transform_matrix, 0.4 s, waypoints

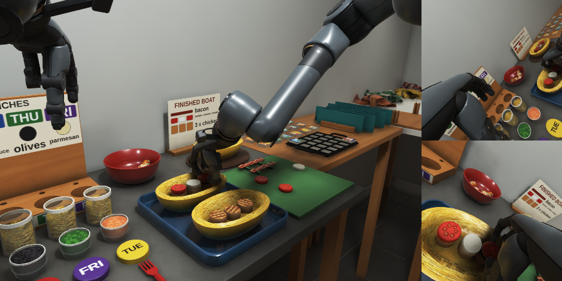R 523 -2 55, 0 -1 -100, 97 -25 1, 15, tips 17 24 108, 26 66 109, 6 45 64, -14 43 57. L 481 336 299, 16 -8 -98, -86 47 -17, 75, tips 17 -1 124, 28 -93 125, 6 -92 125, -13 -40 66. Base. Camera 15 506 392, 66 -68 -31, -72 -70 1
right matrix: 0.255 0.967 0.004 0.523 0.967 -0.255 -0.007 -0.002 -0.006 0.006 -1.000 0.055; gripper: 0.015; thumb: 0.017 0.024 0.108; index: 0.026 0.066 0.109; middle: 0.006 0.045 0.064; ring: -0.014 0.043 0.057
left matrix: -0.481 -0.863 0.155 0.481 -0.877 0.475 -0.078 0.336 -0.007 -0.173 -0.985 0.299; gripper: 0.075; thumb: 0.017 -0.001 0.124; index: 0.028 -0.093 0.125; middle: 0.006 -0.092 0.125; ring: -0.013 -0.040 0.066
base: 0.000 0.000 0.000

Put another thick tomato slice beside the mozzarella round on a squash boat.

right matrix: 0.254 0.967 0.005 0.523 0.967 -0.254 -0.006 -0.002 -0.005 0.007 -1.000 0.053; gripper: 0.019; thumb: 0.017 0.021 0.108; index: 0.026 0.069 0.109; ring: -0.013 0.043 0.057
left matrix: -0.481 -0.863 0.150 0.481 -0.876 0.474 -0.086 0.337 0.003 -0.173 -0.985 0.300; ring: -0.013 -0.040 0.067
